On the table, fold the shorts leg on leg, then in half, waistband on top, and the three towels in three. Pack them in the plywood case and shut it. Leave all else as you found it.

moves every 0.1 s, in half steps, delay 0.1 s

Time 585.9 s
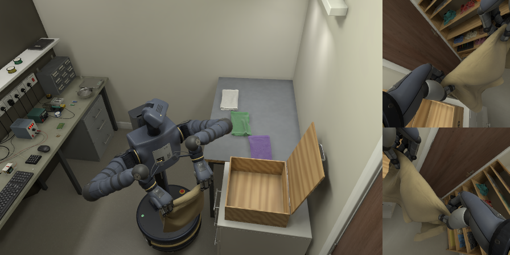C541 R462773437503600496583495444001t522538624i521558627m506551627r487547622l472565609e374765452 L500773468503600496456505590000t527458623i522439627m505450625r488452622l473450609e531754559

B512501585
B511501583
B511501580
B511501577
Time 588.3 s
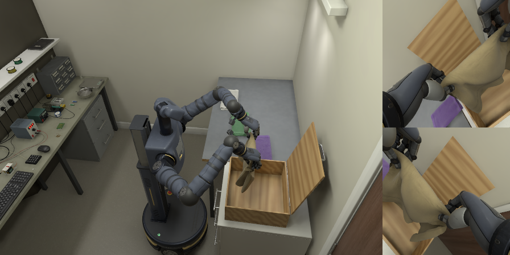C541 R557773495505600499599495514001t523539624i521558627m506551627r487547622l472565609e477765446 L565773544505600499407505537000t526458623i522439627m505449625r488452622l473450609e528754629

hold
hold
hold
hold
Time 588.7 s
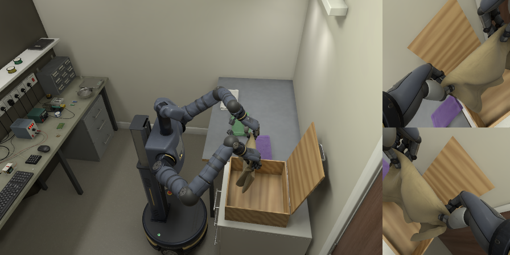C541 R557773495505600499599495514001t523539624i521558627m506551627r487547622l472565609e477765446 L565773544505600499407505537000t526458623i522439627m505449625r488452622l473450609e528754629

hold
hold
hold
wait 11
R495510498 L495510498
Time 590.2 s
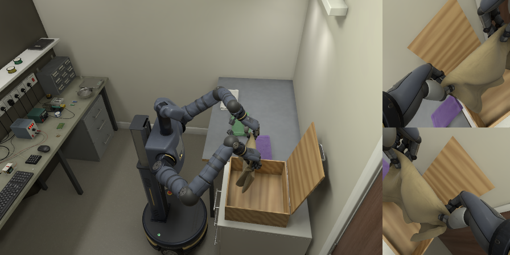C541 R557773495505600499599495514001t523539624i521558627m506551627r487547622l472565609e477765446 L565773544505600499407505537000t526458623i522439627m505449625r488452622l473450609e528754629

R489524497 L491524496
R485540492 L489538492
R484550491500502500500 L488548491
R485554492 L486554492
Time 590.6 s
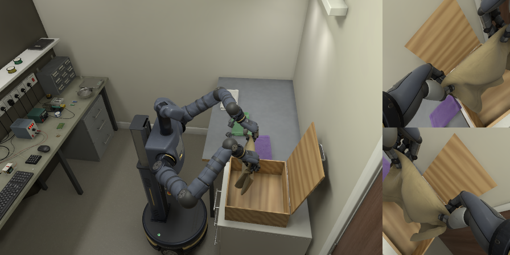C541 R555778494505600499599495514000t523539624i521558627m506551627r487547622l472565609e475768444 L564778543505600499407505537000t526458623i522439627m505449625r488452622l473450609e529756629

R485554494 L489556492
R486556496 L491554496
R489556497500502500500 L494554497e508518507
R494556497 L496554497498500501500e508518507
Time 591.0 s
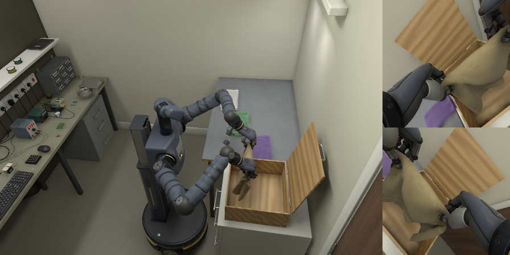C541 R552790493505600499599495513000t524539624i521558627m506551627r487547622l472565609e471775439 L561790541505600499407505537000t526458623i522439627m505449625r488452622l473450609e532761630

R496556497501502502500 L497556499e510524506
R500558500 L498558501e511526503
R500558500501500502500 L503558501501498502500e510526501
R502558499 L504558500e509526500
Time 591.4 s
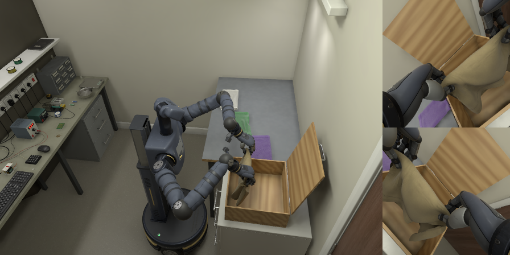C541 R551804492504600499599496512000t524539624i521558627m506551627r487547622l472565609e468781436 L561804541505600499407505537000t526458623i522439627m505449625r488452622l473450609e534767631

R505554497501500502500e495514496 L504554498499498503500e509526500
R516548496502500504500 L514548497500498504500e510526497
R528542496500500504500 L528542496501498506500e510524493
R538542495501500506500 L540540494501498506500e508524486
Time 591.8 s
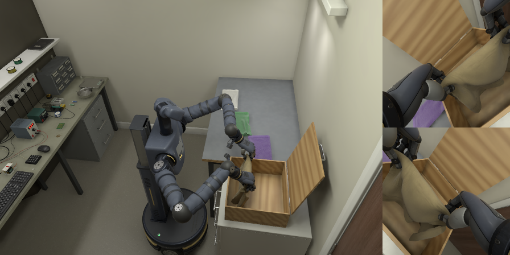C541 R553815492503600500599497512000t524539624i521558627m506551627r487547622l472565609e468783436 L562815540503600499407503536000t526458623i522439627m505449625r488452622l473450609e536772631

R545540491501500506500 L545540491501500506500
R543542490501500506500 L543542490501500506500
R536542492501500506500 L539542492501498506500
R533544494502500508500 L534546495502498508500
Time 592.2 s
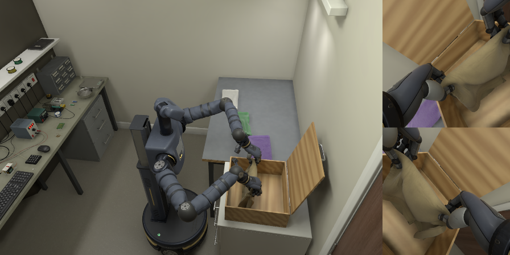C541 R563825490497600501599503512000t524539624i521558627m506550627r487547622l472565609e476786439 L572825538497600501407497536000t526458623i522439627m505449625r488452622l473450609e538779627

R533546494502500508500 L533546494500498509500
R533548494502500508500 L533546494500498509500
R533548494501500511500 L533548494501498511500
R533548494502500512500 L533548494504498511500
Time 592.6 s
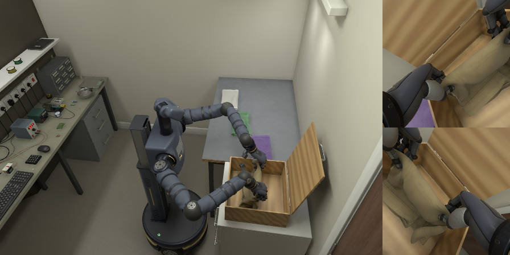C541 R569834489491600502599508512000t524539624i521558627m506550627r487547622l472565609e481789441 L579834537491600502407491535000t526458623i522439627m505449625r488452622l473450609e539784624

R532548492502500512500 L533548494502498512500e502524470
R532548492502500512500e537512526 L531548494502500512500
R530548493502500512500e535510527 L529548495502500512500
R525538496502500508500 L525540496501500511500
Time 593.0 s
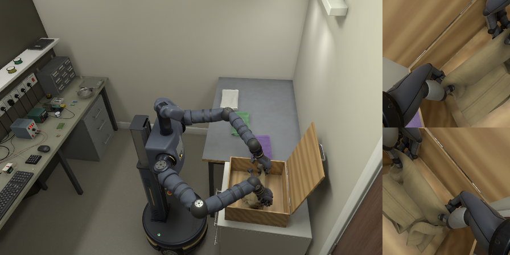C541 R576845487481598504598518513000t524539624i521558627m506550627r487547622l472565609e489793447 L585845536482598504408482534000t526458623i522439627m505449625r488452622l473450609e540790617

R517528498501500506500 L519528497501500506500
R508514498 L508512498
hold
R498498501
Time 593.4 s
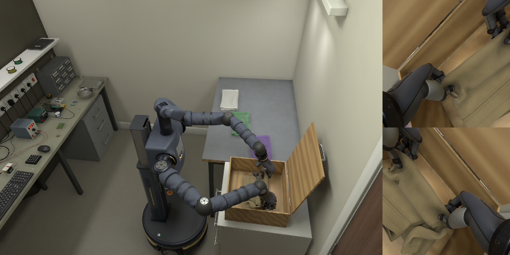C541 R580851486476597505596523513000t524539624i521557627m506550627r487547622l472565609e494795450 L589851535476597505409476534000t527458623i522439627m505449625r488452622l473450609e539795612

hold
hold
hold
hold
R496488502499500498500 L496488502
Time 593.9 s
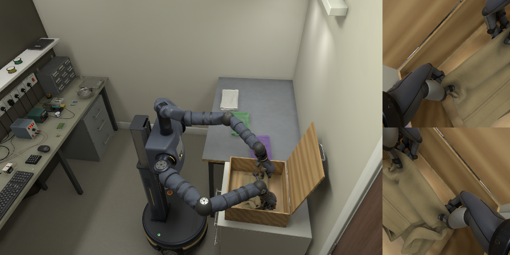C541 R580851487476597505597523513000t524539624i521557627m506550627r487547622l472565609e493795450 L589851535477597505409477534000t527458623i522439627m505449625r488452622l473450609e539795612

R492476502500500496500 L492476502500500496500
R486462503498500492500 L486462503498500492500
R481452503497502490500 L481452503497498490500
R480448504499500489500 L480448504496498489500
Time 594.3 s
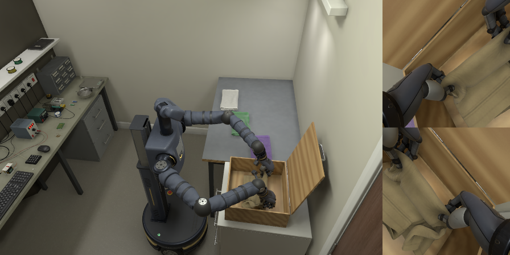C541 R578847487480598504597520513000t524539624i521557627m506550627r487547622l472565609e491793448 L588847535480598504408479535000t526458623i522439627m505449625r488452622l473450609e540792615

R477450503499500489500 L478450505499500489500
R477452503497500490500 L478452505499500489500e496464523
R476452506497500490500 L476452506497500490500
R472454506500498491500 L473454508498500492500
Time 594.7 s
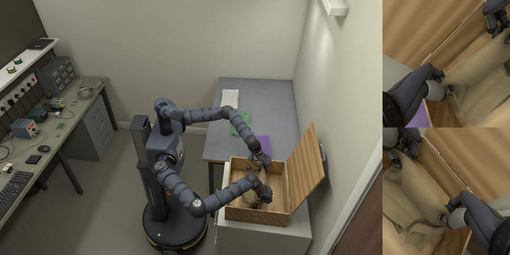C541 R574836488488599502599512512000t524539624i521558627m506550627r487547622l472565609e486789444 L584836536488599502407488534000t526458623i522439627m505449625r488452622l473450609e539786620

R470454507500496491500 L470454507499500494500
R469456506499498494500 L469454506499502494500
R467458506499498494500e473480488 L467456506498502492500
R465460507498498492500 L465458507498500492500
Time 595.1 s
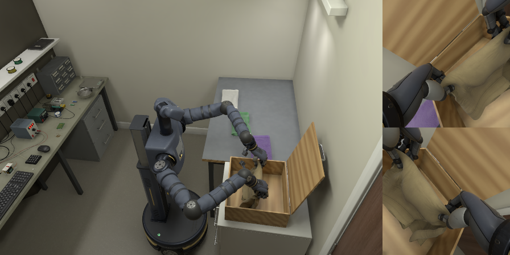C541 R568826489494600501599505513000t524539624i521558627m506550627r487547622l472565609e480787441 L578826537494600501407494535000t526458623i522439627m505449625r488452622l473450609e538780625

R464458508498496492500 L464460508499500494500
R464458508499496494500 L464458508500502496500
R463458507 L463458507500500496500
R460458506499496498500 L461458508498500496500e490468510
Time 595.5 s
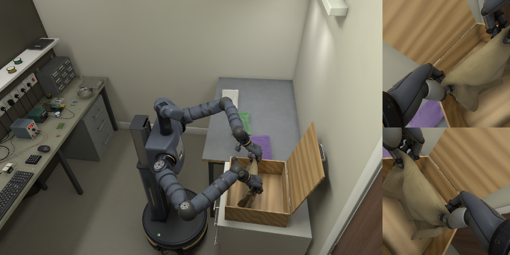C541 R560817491501600500599499516000t524539624i521558627m506550627r487547622l472565609e472783438 L569816539500600500407500536000t527458623i522439627m505449625r488452622l473450609e536773629

R458460507498496496500 L459462509498500496500
R456470508500496496500 L456468508
R454482507501496497500 L454480507501500497500
R447490506500496500500 L447492506
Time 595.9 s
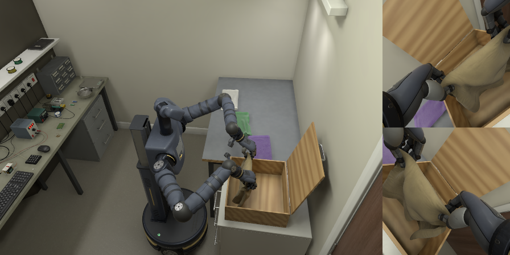C541 R551809492503600500598497519000t524539624i521558627m506550627r487547622l472565609e466783435 L560809540503600499407503536000t527458623i522439627m505449625r488452622l473450609e534768631

R442498506500496500500 L442500506
R453506505500496500500 L453506505
R470516503501496502500 L471514505
R491532500 L491532500e503508501
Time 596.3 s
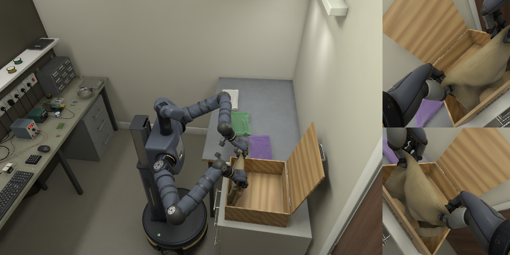C541 R541809493504600499598496521000t524539624i521558627m506550627r487547622l472565609e460784433 L550809541504600500407504536000t527458623i522439627m505449625r488452622l473450609e534767632

R507546501499500503500 L506546499500500504500e505514502
R526546497500504504500 L524544498e509524500
R538538498501504506500 L540538499500498504500e510528501
R544534497501504506500 L544536497501498506500
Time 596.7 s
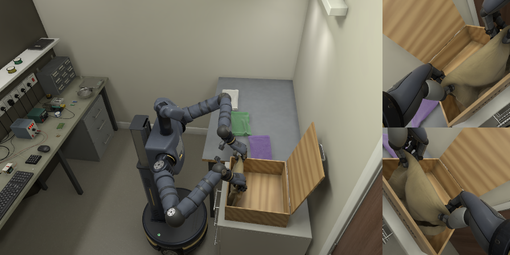C541 R542818493502600500598498521000t524539624i521558627m506550627r487547622l472565609e460786433 L551817541502600500407502536000t527458623i522439627m505449625r488452622l473450609e535770632

R543534495500504504500e531498511 L543534495501500506500
R540536494501504506500 L540534494501500506500
R537534493501504506500 L538534495501498506500
R538536495501502506500 L538534495501498506500
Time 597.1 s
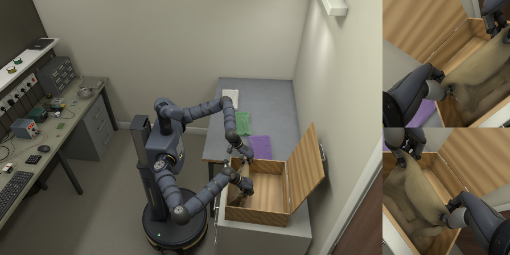C541 R552826492496600501598504518000t524539624i521558627m506550627r487547622l472565609e469787436 L561826540496600501407496536000t526458623i522439627m505449625r488452622l473450609e537778630

R538534495501502506500 L538534495501498506500
R537534493501502506500 L538534495501498506500
R537534493501502506500 L538536495501498506500
R538536495502502508500 L538536495500498509500
